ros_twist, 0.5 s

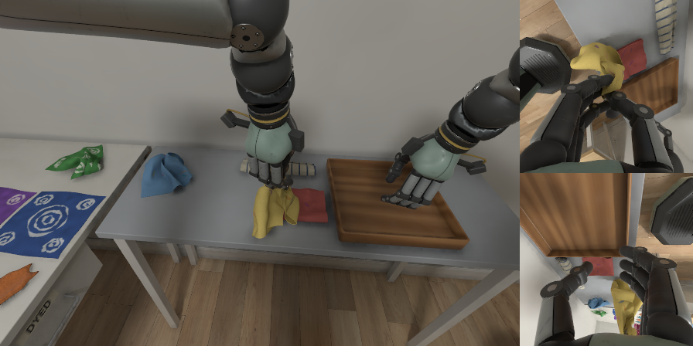R 560 -253 164, 17 25 -95, -99 5 -16, 40, tips 0 -30 145, 23 28 146, 0 28 147, -23 28 147. L 505 3 228, 20 -12 -97, 84 -49 24, 0, tips 0 5 145, 23 1 144, 0 -11 150, -23 2 144. Base. Camera 139 5 552, 75 7 -65, 9 -100 0

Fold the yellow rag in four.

right_twist: {linear: {x: 0.000, y: 0.001, z: 0.000}, angular: {x: 0.00, y: 0.00, z: 0.00}}
right_gripper: {position: 0.040}
right_thumb: {thumb_x: 0.000, thumb_y: 0.000, thumb_z: 0.000}
right_index: {index_x: 0.000, index_y: 0.000, index_z: 0.000}
right_middle: {middle_x: 0.000, middle_y: 0.000, middle_z: 0.000}
right_ring: {ring_x: 0.000, ring_y: 0.000, ring_z: 0.000}
left_twist: {linear: {x: 0.057, y: 0.098, z: -0.042}, angular: {x: -0.11, y: 0.14, z: 0.00}}
left_gripper: {position: 0.000}
left_thumb: {thumb_x: 0.000, thumb_y: 0.000, thumb_z: 0.000}
left_index: {index_x: 0.000, index_y: 0.000, index_z: 0.000}
left_middle: {middle_x: 0.000, middle_y: 0.000, middle_z: 0.000}
left_ring: {ring_x: 0.000, ring_y: 0.000, ring_z: 0.000}
cmd_vel: {linear: {x: 0.000, y: 0.000}, angular: {z: 0.000}}
